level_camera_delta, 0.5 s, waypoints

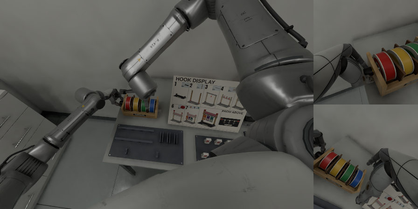R -46 525 412, 1 100 0, 11 0 99, 68, tips 9 -7 133, 17 108 135, 7 47 80, -11 43 71. L -228 658 483, 42 91 -5, -11 0 -99, 10, tips 16 -32 134, 16 -69 135, 7 -49 67, -11 -47 60. Base. Head -23 54. Camera 712, 0 82 58, 100 0 0

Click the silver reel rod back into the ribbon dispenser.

R499500500500500500501t500500500i500500500m500501499r500500499 L501499500500500500503t500503499i500498500m500500500r500500500 B500500500
